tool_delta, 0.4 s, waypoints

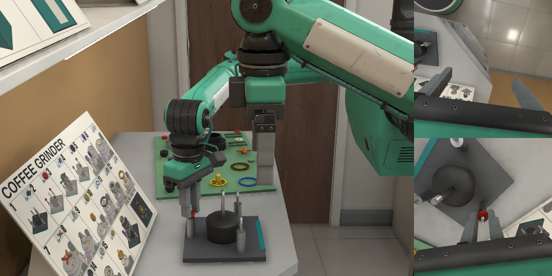R -48 497 931, 0 100 0, -61 0 -79, 19. L 70 257 626, 0 100 0, -4 0 -100, 110. Camera 1457, -1 34 94, 100 3 0

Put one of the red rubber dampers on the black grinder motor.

R500500508499500500495 L500500500500500500500
